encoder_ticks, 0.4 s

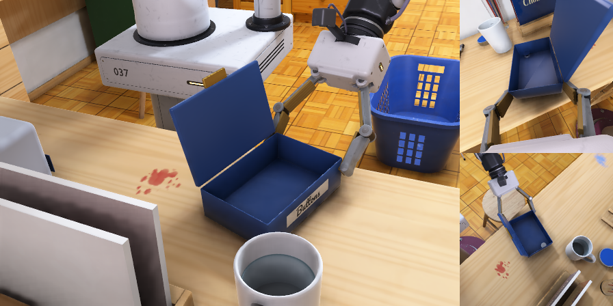R joints -84 42 124 -74 54 -14, 275 362 32, 76 -16 -63, -23 -97 -4, 109. Camera 808 525 427, -72 -39 -57, -43 90 -8
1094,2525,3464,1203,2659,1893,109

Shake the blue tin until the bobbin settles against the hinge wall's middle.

1100,2521,3466,1205,2650,1893,144
